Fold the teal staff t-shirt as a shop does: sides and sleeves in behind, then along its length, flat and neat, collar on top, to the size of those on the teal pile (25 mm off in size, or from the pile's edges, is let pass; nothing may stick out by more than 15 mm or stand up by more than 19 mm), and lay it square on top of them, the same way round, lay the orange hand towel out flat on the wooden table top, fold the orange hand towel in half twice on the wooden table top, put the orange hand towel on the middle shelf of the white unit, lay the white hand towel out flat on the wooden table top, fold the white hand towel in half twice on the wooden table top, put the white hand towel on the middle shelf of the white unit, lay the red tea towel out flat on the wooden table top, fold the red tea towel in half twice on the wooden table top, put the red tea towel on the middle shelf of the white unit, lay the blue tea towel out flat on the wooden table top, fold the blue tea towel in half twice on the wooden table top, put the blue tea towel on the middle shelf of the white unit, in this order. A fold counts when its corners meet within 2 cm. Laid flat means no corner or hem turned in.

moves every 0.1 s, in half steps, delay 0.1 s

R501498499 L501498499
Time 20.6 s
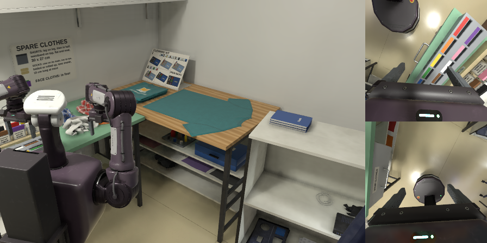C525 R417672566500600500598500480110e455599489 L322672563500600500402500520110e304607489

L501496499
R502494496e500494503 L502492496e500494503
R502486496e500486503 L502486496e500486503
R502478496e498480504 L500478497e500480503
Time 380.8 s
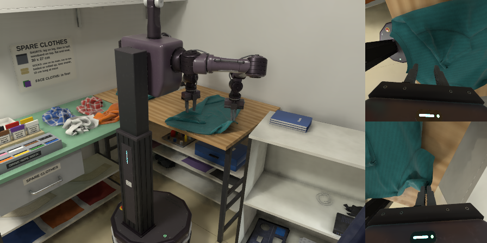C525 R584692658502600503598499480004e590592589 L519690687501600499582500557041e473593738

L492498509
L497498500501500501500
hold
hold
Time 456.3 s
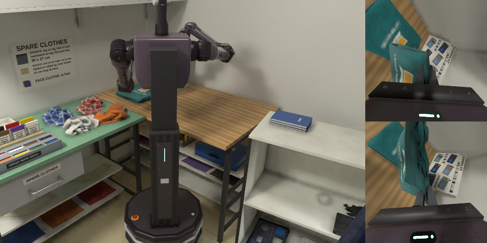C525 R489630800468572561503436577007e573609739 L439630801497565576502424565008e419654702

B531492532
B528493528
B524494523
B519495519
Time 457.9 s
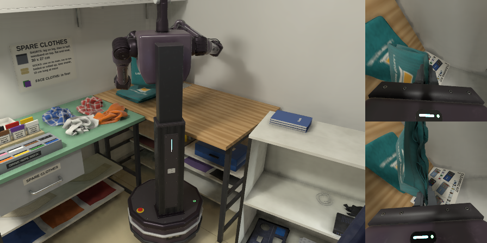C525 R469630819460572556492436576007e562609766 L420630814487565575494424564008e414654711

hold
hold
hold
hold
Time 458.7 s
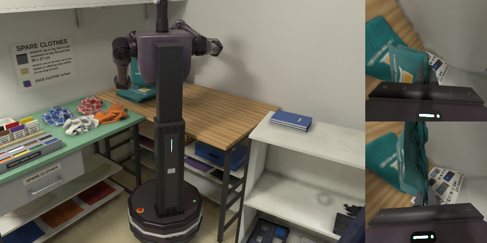C525 R470630819460572556492436576007e562609766 L420630814487565575494424564008e414654711

hold
Le485504489
hold
Le485502492
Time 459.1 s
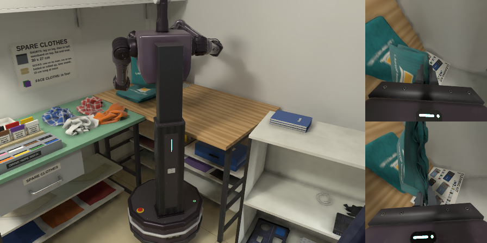C525 R470630819460572556492436576007e562609766 L420630814487565575493424564008e412655709

hold
hold
Le487498501
hold
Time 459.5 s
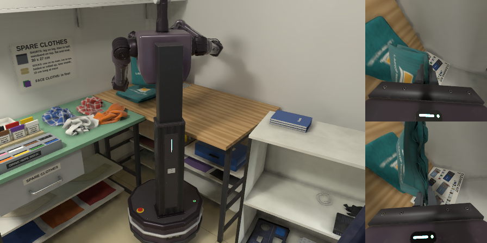C525 R470630819460572556492436576007e562609766 L420630814487565575494424564008e410655708

Le488494505
hold
Le492492509
hold
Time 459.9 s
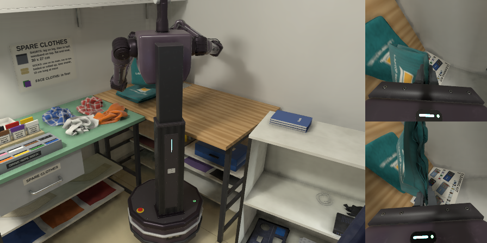C525 R469630819460572556492436576007e562609766 L420630814487564575494424564008e408654708

Le496488514
R496498493500502500500 L495498497500500500500
R490498485499504501500e490488506 L489498497497504500500
R480496475496508501500e485470513 L480498496497508500500
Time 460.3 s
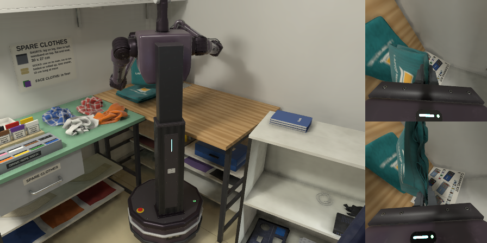C525 R468630817461572557495437577007e562608767 L419630814489565575496424565008e408654710

R472496466494514500500e476446521 L473498494496512501500
R468498461493516501500e470434521 L468498494496516501500
R468498461493516501500e468426518 L468498494496516501500
R468498461493516501500e461424513 L471500494494516502500
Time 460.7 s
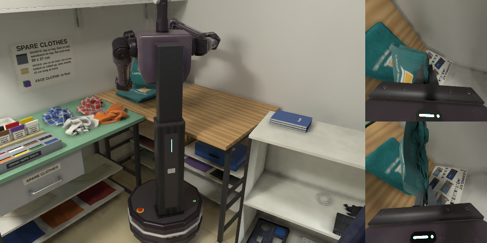C525 R461630810467575558505440580007e556594771 L412630813497568573505427568008e419656710

R470498463493516501500e458428510 L471498494494516502500
R471498464491516502500e457434506 L471498494493516501500
R470498463493516504500e452436503 L473498494494516502500e521480521
R470500463493518501500e446442500 L476500492494516502500e511484522
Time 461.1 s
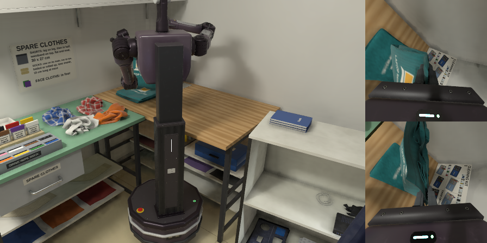C525 R455630802473577557516445582007e547579772 L406630812505571570515430570008e426653713

R471498464493518501500e442444495 L476496492494514502500e510484523
R471498464494516502500e447452491 L476498492494514502500e509484522
R471498464494516502500e448458490 L478500490494516502500e502484520
R471498464493516504500e448464490 L482498489497516503500e497484518
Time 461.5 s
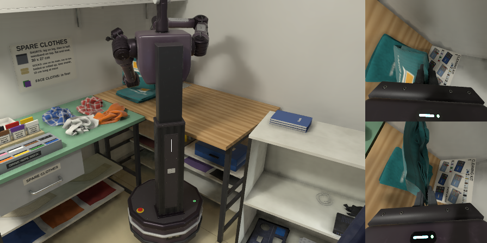C525 R449630796478579557526448581007e534567771 L401630811511574567523433571008e428650717

R472500466494514505500e451470487 L481498490497514503500e498486515
R472500466496514504500e453470486 L482500492496514504500
R471500464496514504500e452470482 L484502491496514504500
R471500464496514504500e453470480 L485500489496514504500
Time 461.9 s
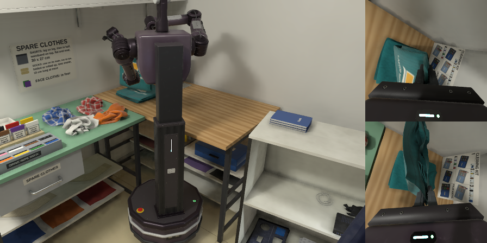C525 R441631788483581556538453580007e523560767 L397631809517576563533436569008e428648720

R472502466496514504500e456472478 L485502489496514504500
R474502467496514504500e456472475 L484500491497514505500
R474502467497514505500e458474473 L485502489497514505500
R475502466497514505500e456476472 L485502489496514504500
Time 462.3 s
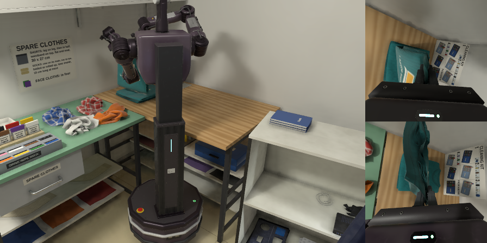C525 R436631782486582556547456577007e513553761 L393631808521578559541438567008e426646722

R474502467494514505500e458480471 L488504489497514503500
R475504469494514505500e459482469 L488504489498514504500
R475504469496514504500e460482466 L489504488497514505500
R478502472496514504500e462486469 L491500490496512504500
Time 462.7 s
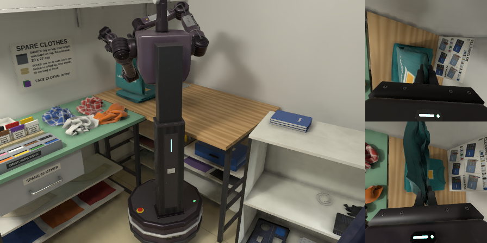C525 R429633774490584554557461572007e503548754 L390633805526580554551441563008e425644724

R483500478497510503500e474492477 L495500491497510503500
R492500485498506504500e485496486 L500500494
L503500497499502501500
R504498496
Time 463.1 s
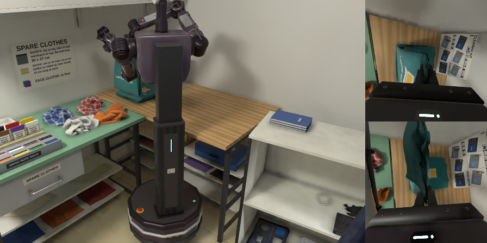C525 R427633772490584553561463570007e500546750 L389633805527581552553443562008e424643725

hold
L503496497501500501500
hold
hold
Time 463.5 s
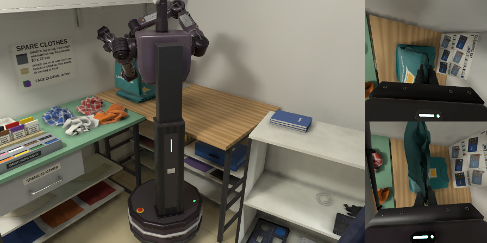C525 R427633772490584553561463570007e500547750 L389633805527581552553443562008e424643725

hold
R504498499
R506498500 L504498499
R506498500
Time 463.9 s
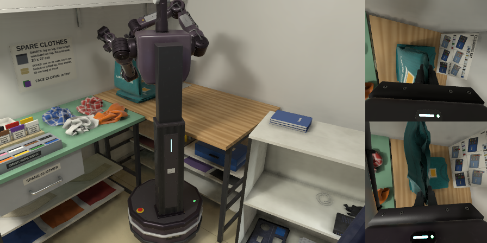C525 R427633772490584553561463570007e500547750 L389633805527581552553443562008e424643725

hold
hold
hold
hold
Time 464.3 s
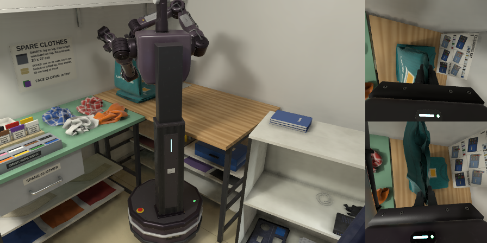C525 R427633772490584553561463570007e500547750 L389633805527581552553443562008e424643725

hold
hold
hold
hold
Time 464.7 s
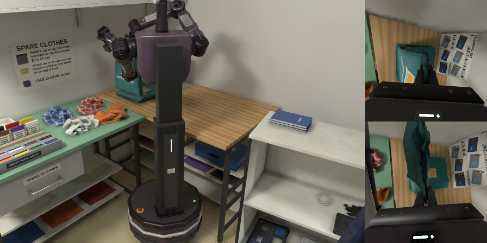C525 R427633772490584553561463570007e500547750 L389633805527581552553443562008e424643725

hold
hold
hold
hold
hold
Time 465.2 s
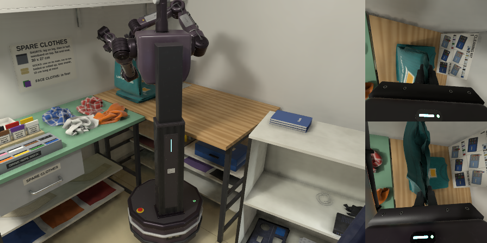C525 R427633772490584553561463570007e500547750 L389633805527581552553443562008e424643725

hold
hold
R500502494 L498502494
R495508491e488498492 L494506490499500501500
R492514491500498500500e484500491 L489512488497500503500
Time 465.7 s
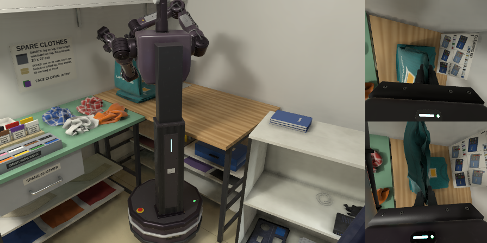C525 R426634772490584553561463570007e499546749 L388634804526582552553443563008e424644724

R489516491 L489516488497498503500
R493518495 L493518493498498504500
R500518500499498501500 L499518499498498504500
R507518505 L504518504498498504500
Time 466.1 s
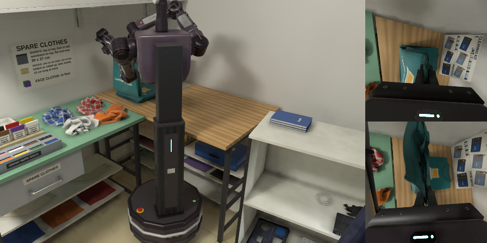C525 R424638771490584553559463571007e496548749 L386638803524583551553445564008e424646722

R512516511498500504500 L509518510498498504500
R516516515 L515516514501498504500
R519518518497500503500 L517516517501498504500
R519518521497498503500 L520518520501498504500
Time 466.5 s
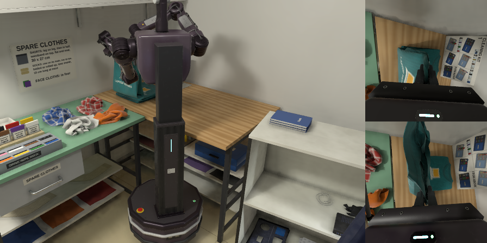C525 R427643775488585551560465572007e499550753 L389643807521584551554447565008e425647721

R519520521 L519520521501498504500
R521522521 L519520521500498506500
R520522522500500503500 L519522521500498506500
R520524522498500504500 L520524522500498506500
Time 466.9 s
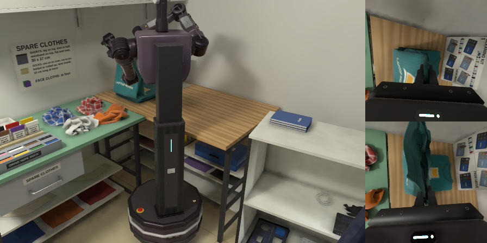C525 R431647780486585551560466573007e503552757 L392647811517584551554448566008e426648719

R524524524e519510515 L521524524498498504500
R524524527 L523524525500498506500
R524524527500498503500 L523524525500498506500
R524526527 L524526524500498506500
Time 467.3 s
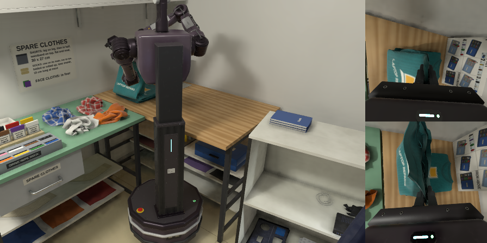C525 R436654787485585550560468574007e508554760 L397654818513585551555451568008e426649719

R524526527497500503500 L523524525500498506500
R523524525 L523524525500498506500
R524526524500500503500 L523524525500498506500
R521524524498500504500e527526521 L521524524500498506500
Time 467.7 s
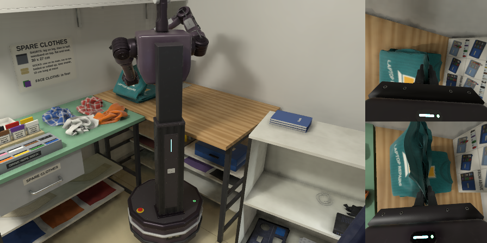C525 R441660793483586549560469574007e512558764 L402660824509586550556454569008e426649719

R523524525 L521522524498498507500
R523524525498498504500 L521522524498498507500
R523524525498498504500 L521524524498498507500e488492508
R521522524498500504500 L521524524498498507500e488492511
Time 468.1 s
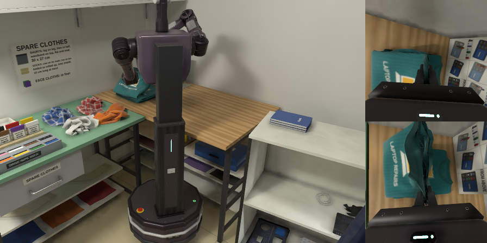C525 R445666799481586547560472575007e519562767 L406666830504587549557458571008e425648720

R521524524497500505500e530528516 L520524522498498507500
R521524524e539536519 L520522522498498507500
R521522524497500503500e530534516 L520522522498498507500
R517518519497500503500 L519518518
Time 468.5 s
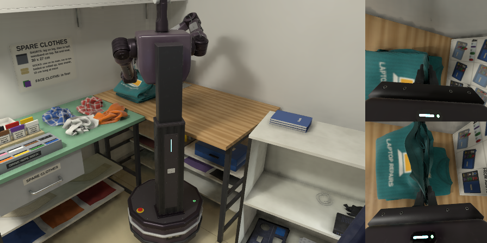C525 R449671804479586546560475576007e525568771 L410671835500588548557461572008e424646722

R513512512 L512510511498500504500
R507504505 L505504503
hold
hold
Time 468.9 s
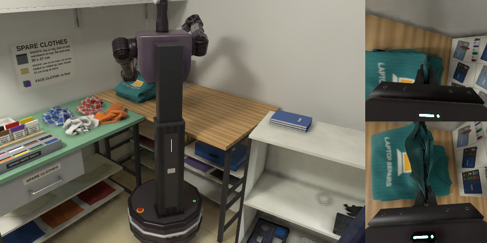C525 R451673806478587545561476576007e527570771 L411673837498588547558463573008e423645723

hold
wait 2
R499498496
hold
R497498497
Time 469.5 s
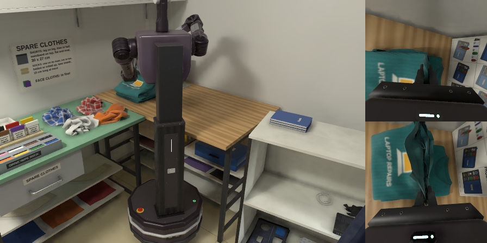C525 R450673806478587545561476576007e527570771 L412673837498588547558463572008e423645723

L499498499
hold
L500498497
hold
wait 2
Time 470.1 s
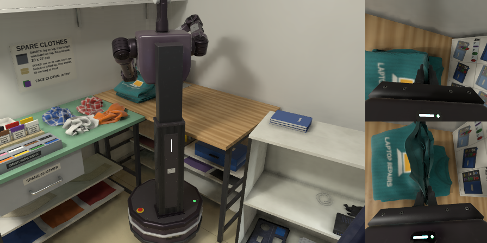C525 R450673806478587545561476576007e527570771 L411673837498588547558463572008e423645723

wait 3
R500494494 L498492494500500500500
R498488491 L496486493
R494482490 L495482488500500497500
R492476488 L494478487
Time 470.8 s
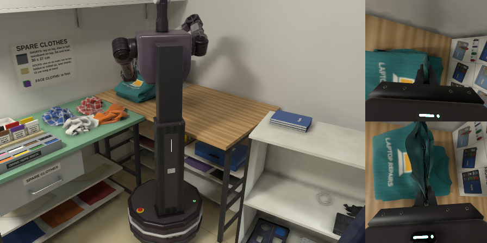C525 R450671805478587545561476576007e527569771 L411671836499588547557462572008e423645723

R494474487501500499500 L494476487500502497500
R494474487 L491476487
R492476488 L492474485500500497500
R492476488501500499500 L492474488500500497500
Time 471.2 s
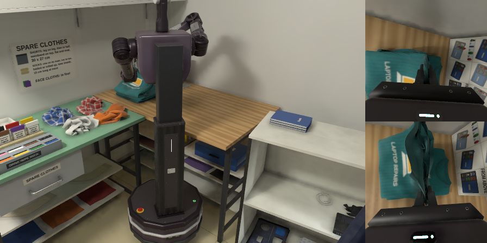C525 R448665803479586546560475576007e526566770 L409665834501588548557460572008e423646723

R494476487 L494476487500502497500
R494474487e488484492 L494474487501502499500
R494474487499500499500e488484492 L494476487501500499500
R494474487 L492474488500500497500
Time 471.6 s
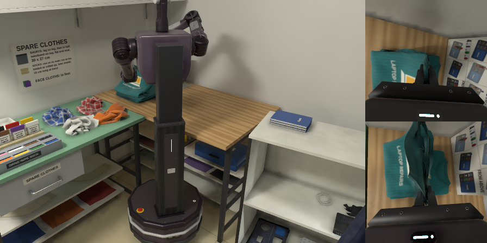C525 R446660801480586546560473576007e524562768 L407660832503587548557458571008e423646722

R492476488501502499500 L492476488500502497500
R492476488 L495476488501502499500
R494480490 L495480488500500497500
R498486491 L495484491
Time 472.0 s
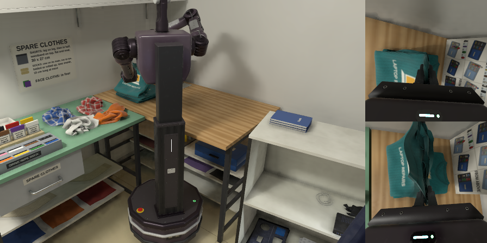C525 R444655799481586547560472575007e523560767 L405656829506587549556457571008e424645723

R500492494
hold
L501498499
hold
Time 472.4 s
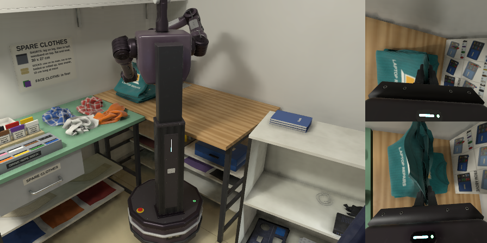C525 R444655798481586547560472575007e523560767 L405655829506587549556457571008e424645723

hold
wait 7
Le491498502
hold
Le490492506
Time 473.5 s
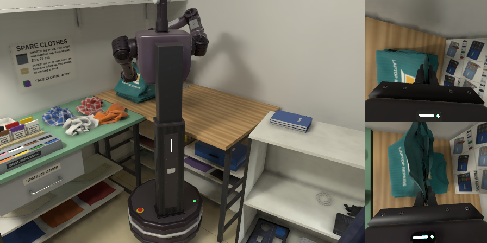C525 R444655798481586547560473575007e523560767 L405655829506587549556457571008e423645723

R500498497 Le488488511
Le484486512
Le482486513
Le481484514
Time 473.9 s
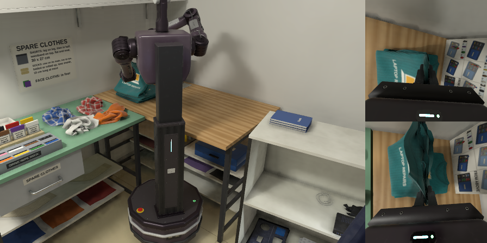C525 R444655798481586547560472575007e523560767 L405655829506587549556457571008e420644724

Le478482514
Le474480515
Le471478515
Le468476515
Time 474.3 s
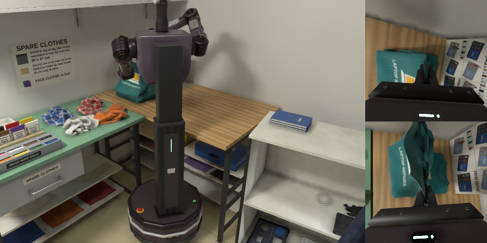C525 R444655798481586547560472575007e523560767 L405655829506587549556457571008e416640727

Le461476513
Le457474512
L503496497e438468512
L499496496500500500500e440468508
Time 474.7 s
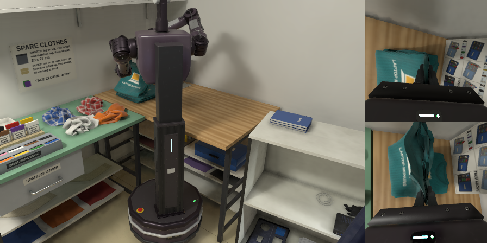C525 R444655798481586547560473575007e523560767 L405655829506587549556456571008e409636729

Le445472504
Le445470501
R502496496 L502494496500502500500e446468500
R500490494 L502486496501502499500e445460498
